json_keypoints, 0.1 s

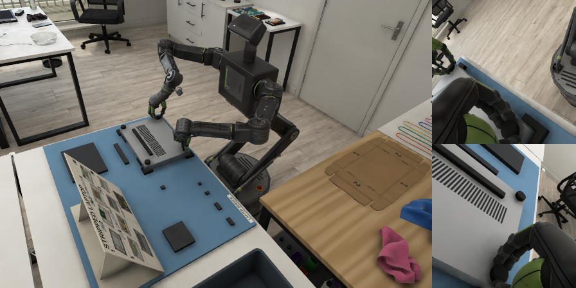R 471 -144 55, 0 0 -100, 100 -7 0, 17, tips 13 31 123, 24 62 125, 6 64 125, -10 43 56, -22 42 51. L 470 148 56, 0 -1 -100, 41 91 -1, 18, tips 19 -29 124, 25 -63 126, 5 -61 125, -10 -42 56, -22 -42 51. Base. Camera 983 1069 954, -46 -62 -64, -83 55 7
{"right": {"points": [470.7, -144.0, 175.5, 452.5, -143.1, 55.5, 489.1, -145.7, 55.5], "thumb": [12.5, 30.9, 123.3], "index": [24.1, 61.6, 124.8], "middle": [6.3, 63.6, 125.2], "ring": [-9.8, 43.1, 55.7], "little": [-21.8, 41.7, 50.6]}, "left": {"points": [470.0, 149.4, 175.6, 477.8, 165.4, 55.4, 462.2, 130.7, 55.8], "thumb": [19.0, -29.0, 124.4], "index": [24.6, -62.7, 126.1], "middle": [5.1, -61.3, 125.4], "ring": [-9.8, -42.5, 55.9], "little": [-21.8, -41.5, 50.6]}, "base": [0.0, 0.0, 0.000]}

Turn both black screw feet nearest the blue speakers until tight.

{"right": {"points": [471.1, -144.6, 175.3, 460.5, -143.4, 55.3, 481.6, -146.8, 55.3], "thumb": [22.5, 52.5, 116.2], "index": [21.9, 52.2, 121.5], "middle": [5.7, 51.7, 120.1], "ring": [-9.9, 43.3, 55.6], "little": [-21.1, 40.9, 51.3]}, "left": {"points": [469.6, 149.9, 174.9, 478.8, 170.2, 54.7, 459.7, 127.8, 55.1], "thumb": [17.9, -22.6, 124.4], "index": [24.6, -69.2, 125.5], "middle": [5.1, -68.4, 125.3], "ring": [-9.4, -42.0, 56.9], "little": [-21.4, -41.5, 50.5]}, "base": [0.0, -0.1, -0.001]}
